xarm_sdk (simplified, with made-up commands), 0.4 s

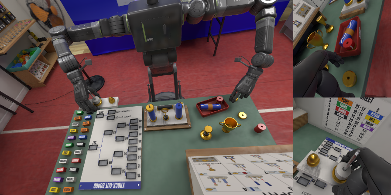R 448 -324 1115, 0 30 -96, 100 0 0, 50, tips 15 14 124, 21 78 125, 4 79 126, -13 79 122, -28 78 109. L 340 425 899, 0 0 -100, -71 71 0, 76, tips 15 -2 124, 24 -92 126, 6 -92 125, -10 -40 66, -21 -39 59. Base. Camera 831 22 1641, -59 -15 -80, 0 98 -18
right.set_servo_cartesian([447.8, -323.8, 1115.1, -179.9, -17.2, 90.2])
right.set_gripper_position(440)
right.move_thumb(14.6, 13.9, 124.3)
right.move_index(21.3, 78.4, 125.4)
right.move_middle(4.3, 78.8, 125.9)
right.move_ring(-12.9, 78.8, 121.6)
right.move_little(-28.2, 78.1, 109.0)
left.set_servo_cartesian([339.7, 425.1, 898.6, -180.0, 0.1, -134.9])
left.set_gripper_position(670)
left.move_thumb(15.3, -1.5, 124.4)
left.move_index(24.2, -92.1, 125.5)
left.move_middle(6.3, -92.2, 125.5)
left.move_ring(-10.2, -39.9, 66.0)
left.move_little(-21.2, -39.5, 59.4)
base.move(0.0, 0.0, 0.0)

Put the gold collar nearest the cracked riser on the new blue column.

right.set_servo_cartesian([447.8, -323.8, 1117.1, -180.0, -17.2, 90.2])
right.set_gripper_position(309)
right.move_thumb(14.8, 56.1, 110.4)
right.move_index(21.1, 56.6, 120.4)
right.move_middle(4.9, 67.0, 123.5)
right.move_ring(-13.3, 73.0, 120.7)
right.move_little(-28.1, 74.3, 109.1)
left.set_servo_cartesian([340.4, 423.9, 895.5, -180.0, 0.1, -135.0])
left.set_gripper_position(651)
left.move_thumb(15.3, -4.0, 124.4)
left.move_index(24.2, -90.2, 125.5)
left.move_middle(6.3, -89.8, 125.5)
left.move_ring(-10.3, -39.9, 66.0)
left.move_little(-20.9, -39.5, 59.6)
